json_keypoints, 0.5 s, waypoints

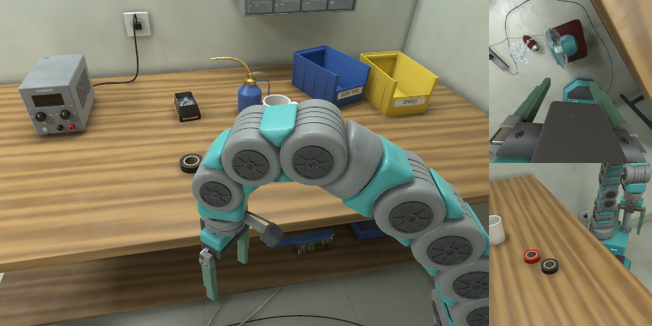R 498 190 787, 0 0 -100, 0 -100 0, 80. Camera 263 482 1328, 45 -65 -61, -82 -57 0
{"arm": {"points": [498.3, 190.0, 907.1, 498.1, 239.8, 787.0, 498.0, 139.8, 787.1]}}

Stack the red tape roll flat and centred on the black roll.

{"arm": {"points": [497.7, 189.7, 932.5, 497.5, 239.5, 812.4, 497.4, 139.5, 812.6]}}
